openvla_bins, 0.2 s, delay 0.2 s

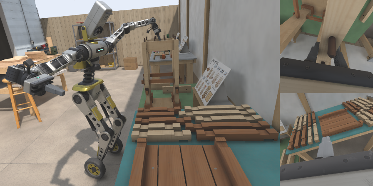R -309 -2 718, 93 35 -10, -23 34 -91, 0. L 213 -550 1908, 41 87 28, 10 -35 93, 38. Base. Camera 855, -8 -93 -35

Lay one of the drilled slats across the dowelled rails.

128 128 128 128 128 128 0 126 124 126 128 128 128 120 128 128 128
